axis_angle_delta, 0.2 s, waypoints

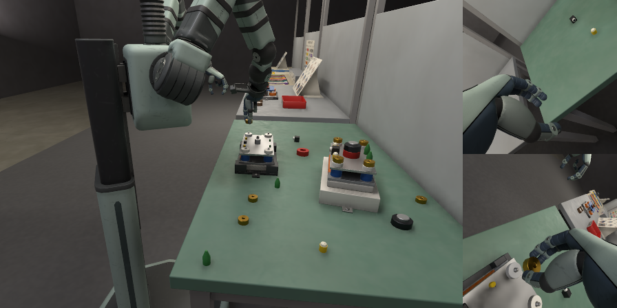R 359 6 980, 0 0 -100, 26 97 0, 19, tips 13 24 104, 20 55 105, 5 56 105, -8 36 47. L 374 390 1016, 0 -1 -100, -94 34 -1, 37, tips 12 -15 105, 20 -64 105, 5 -64 105, -8 -34 55. Base. Camera -75 -910 1248, 35 86 -37, 93 -37 1

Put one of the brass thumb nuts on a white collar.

right position: 0.0 0.2 -1.8; rotation: 0.64 -0.77 -0.02 0.3; gripper: 0.4; thumb: 0.1 1.2 -0.3; index: -0.1 -0.7 -0.2; middle: 0.0 -0.6 -0.2; ring: 0.0 0.0 0.0
left position: 0.0 0.0 -0.1; thumb: 0.0 0.0 0.0; index: 0.0 0.0 0.0; middle: 0.0 0.0 0.0; ring: 0.0 0.0 -0.1
base: 0.0 0.0 0.0
